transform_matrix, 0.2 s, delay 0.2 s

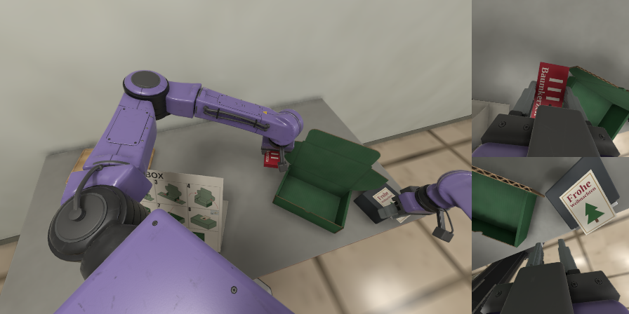R 560 -237 148, -1 14 -99, 58 -80 -12, 32. L 533 172 196, 30 16 -94, 45 -89 -1, 55. Base. Head 35 54. Camera 110 41 749, 48 33 -81, 57 -82 0
right matrix: 0.813 0.582 -0.013 0.560 0.578 -0.804 0.142 -0.237 0.073 -0.123 -0.990 0.148; gripper: 0.032
left matrix: 0.841 0.449 0.303 0.533 0.419 -0.894 0.162 0.172 0.343 -0.009 -0.939 0.196; gripper: 0.055
base: 0.000 0.000 0.000
head: 0.606 0.949

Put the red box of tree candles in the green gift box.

right matrix: 0.813 0.582 -0.013 0.559 0.578 -0.803 0.143 -0.237 0.073 -0.123 -0.990 0.148
left matrix: 0.904 0.271 0.331 0.541 0.254 -0.962 0.094 0.062 0.344 -0.001 -0.939 0.156; gripper: 0.053
head: 0.604 0.949
